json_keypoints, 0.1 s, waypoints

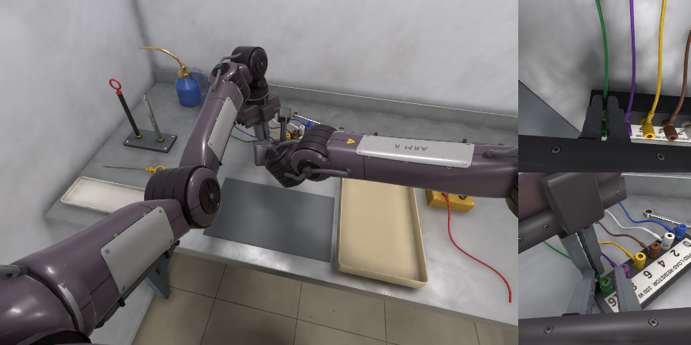R 638 102 70, 79 28 -55, 33 -94 0, 22. L 659 129 53, -16 -21 -96, 80 -60 0, 5. Camera 132 18 566, 62 15 -77, 23 -97 0
{"right": {"points": [542.9, 68.5, 135.4, 630.6, 122.1, 70.0, 644.6, 82.2, 69.9]}, "left": {"points": [677.9, 153.9, 168.5, 668.9, 121.0, 52.7, 648.9, 136.1, 52.7]}}

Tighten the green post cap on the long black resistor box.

{"right": {"points": [542.8, 68.5, 134.9, 630.9, 120.5, 69.3, 643.7, 84.5, 69.1]}, "left": {"points": [677.5, 152.0, 168.1, 668.5, 120.2, 52.1, 648.7, 135.3, 52.2]}}
